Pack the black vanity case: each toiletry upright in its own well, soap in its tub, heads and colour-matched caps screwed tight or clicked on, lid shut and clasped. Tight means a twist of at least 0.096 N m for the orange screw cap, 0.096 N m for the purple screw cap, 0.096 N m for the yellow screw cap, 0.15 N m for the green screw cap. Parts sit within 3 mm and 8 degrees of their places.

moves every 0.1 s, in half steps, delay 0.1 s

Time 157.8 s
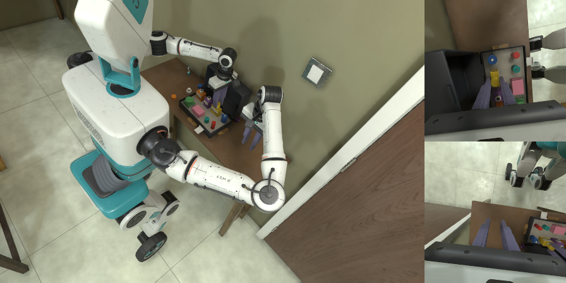C554 R564698389500600500434500575029e560655318 L539723462500600500423500437025e468664486

hold
hold
L500500500
L500500500500504500500
L500502500500526500500
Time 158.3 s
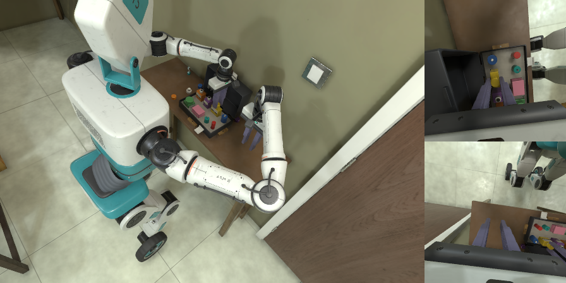C554 R564698389500600500434500575029e560655318 L539724462500600500423500437025e468665486

L500504500501554498500
L500504500500574500500
L500504500500586500500
L500504500500590500500
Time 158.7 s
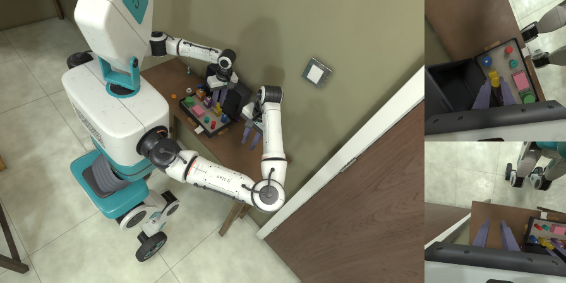C554 R564698389500600500434500575029e560655318 L539724462500600500405500468025e468665486

L500504500500592500500
L500504500500592500500
L500504500501592498500
L500504500501592498500
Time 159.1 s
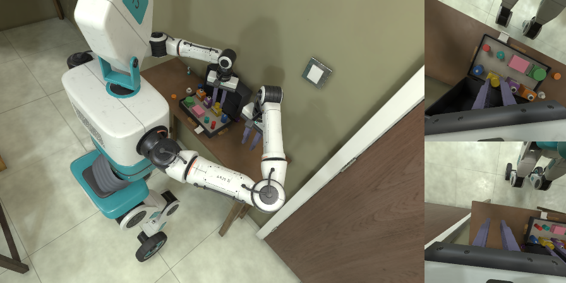C554 R564698389500600500434500575029e560655318 L539724462500600500407500536025e468666486

L500504500500590500500
L502504501500590500500
L501504498500592500500
L501504498501592498500
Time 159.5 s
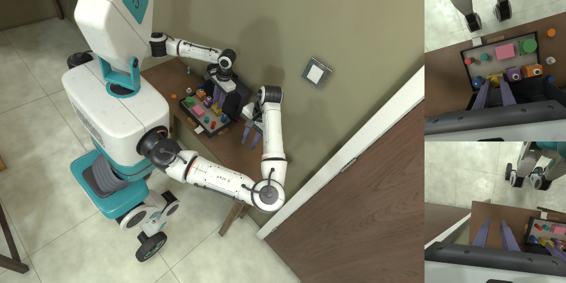C554 R564698389500600500434500575029e560655318 L539724462500600500443500582025e468666486

L501504498501592498500
L500504500500592500500
L500504500500592500500
L501504498500590500500
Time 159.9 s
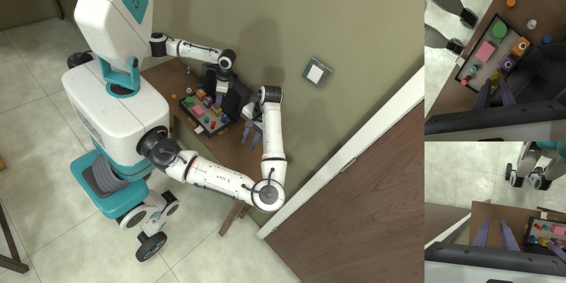C554 R564698389500600500434500575029e560655318 L539724462500600500518500598025e468666486

L501504498500590500500
L501504498501592498500
L500504500500592497500
L500504500498592499500
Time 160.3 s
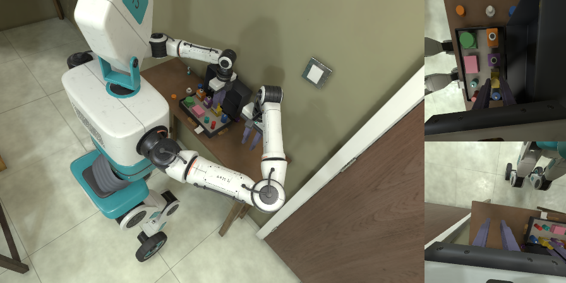C554 R564698389500600500434500575029e560655318 L539724462500600500571500571025e468667486

L501504498500592500500
L501504498501592498500
L501504498501592498500
L501504498500590500500
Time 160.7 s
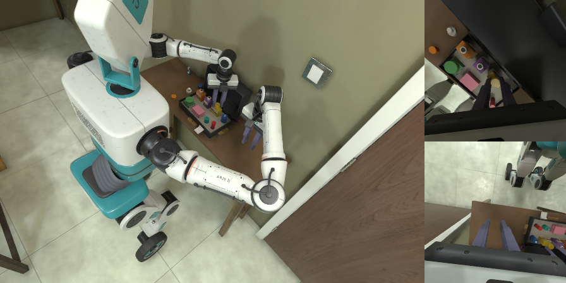C554 R564698389500600500434500575029e560655318 L539724462500600500600500508025e468667486

L501504498500590500500
L500504500498592499500
L500504500498592499500
L501504498500592497500
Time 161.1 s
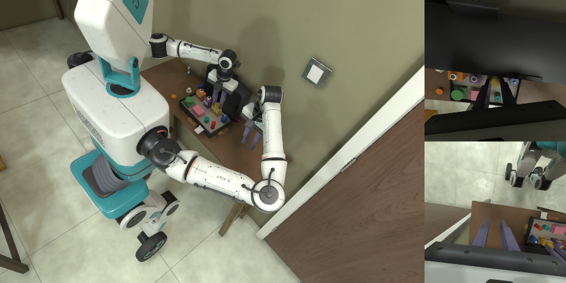C554 R564698389500600500434500575029e560655318 L539724462500600500582500443025e468667485

L501504498500592497500
L501504498500592500500
L501504498500582500500
L500504500498550499500
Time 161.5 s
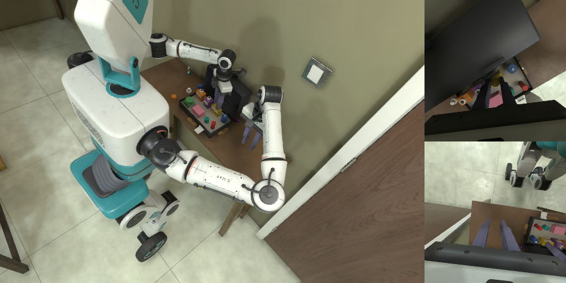C554 R564698389500600500434500575029e560655318 L539724462500600500518500402025e468667486

hold
hold
L501504498500500500510
L500504497500500500509
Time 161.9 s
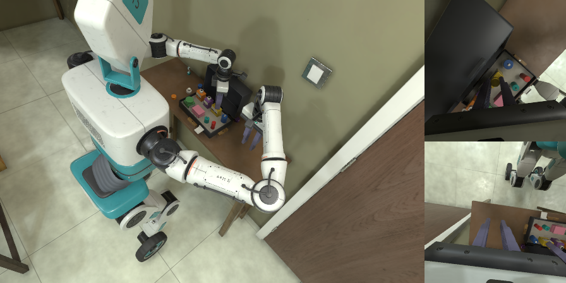C554 R564698389500600500434500575029e560655318 L539724462501600500496500400025e468667486

hold
L500504500
hold
hold
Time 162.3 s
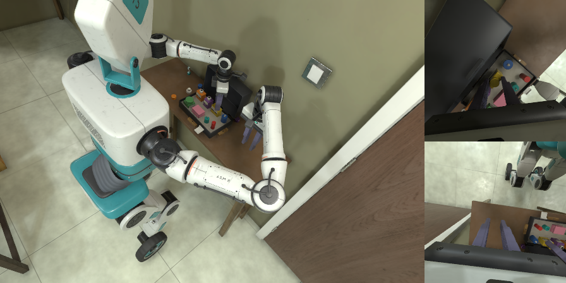C554 R564698389500600500434500575029e560655318 L539725462501600500496500400035e468668486

hold
hold
L500498500500472500500
L500498500499442502500
L498500499499418502500e500498500
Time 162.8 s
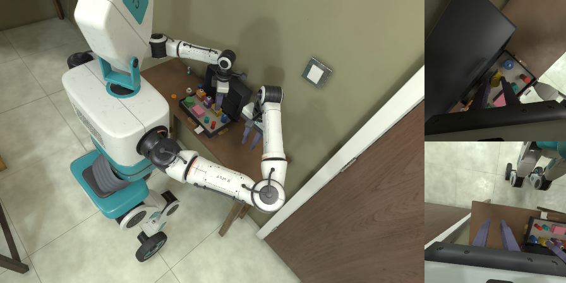C554 R564698389500600500434500575029e560655318 L539725462501600500499500400034e468668486

L500502500500402500500
L502500501500396500500
L500500500499396502500
L498500499499394502500
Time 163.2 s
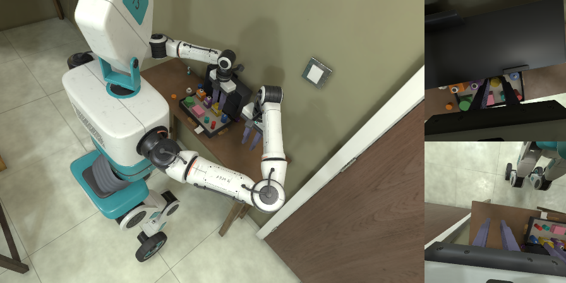C554 R564698389500600500434500575029e560655318 L539725462501600500560499420034e468668486

L500500500500394500500e500502500
L500500500500396500500
L500500500499394502500
L500502500499394502500e503504497
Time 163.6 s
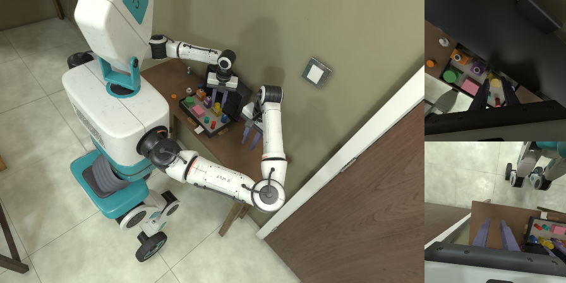C554 R564698389500600500434500575029e560655318 L539725462501600500599499488034e468669486

L500500500499396502500
L500498500500396500500
L500500500500394500500
L500502500499394502500e497502500
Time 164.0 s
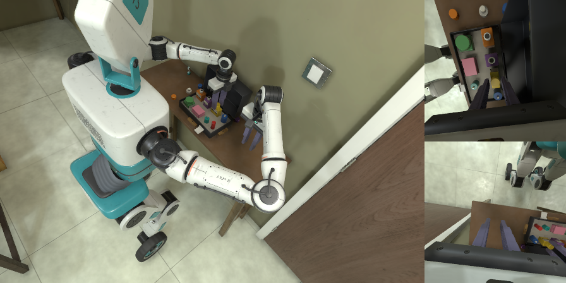C554 R564698389500600500434500575029e560655318 L539725462501600500571500570034e468671485

L500502500499394502500
L500500500500394500500
L500500500500396500500
L500500500497396500500
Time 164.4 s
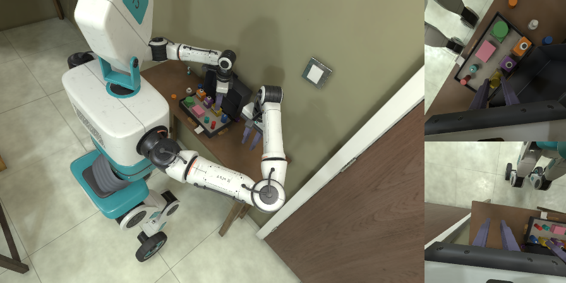C554 R564698389500600500434500575029e560655318 L539725462501600500498500600034e469672485

L500500500497394500500e500504500
L500500500499394502500
L500500500500394500500
L498500499500396500500
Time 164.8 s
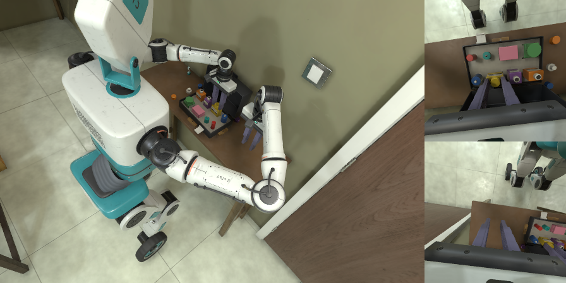C554 R564698389500600500434500575029e560655318 L539725462500600500426501568034e469673484

L500500500499402502500
L500500500499440502500
L500500500500480500500
hold
